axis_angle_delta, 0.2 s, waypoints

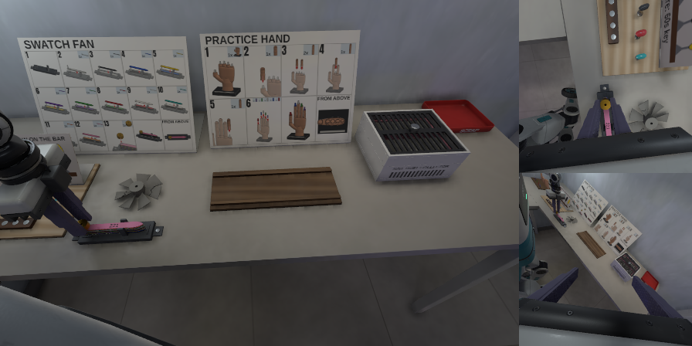R 300 -362 423, 54 55 -64, 83 -47 29, 128. L 291 458 52, 0 0 -100, 92 40 0, 23. Base. Head 17 49. Camera 145 23 516, 63 19 -75, 29 -96 0

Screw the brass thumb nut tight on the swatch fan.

right position: 0.0 0.0 0.0
left position: 0.0 0.1 0.0; rotation: 0.00 0.00 -1.00 28.0; gripper: 1.8
base: 0.0 0.0 0.0
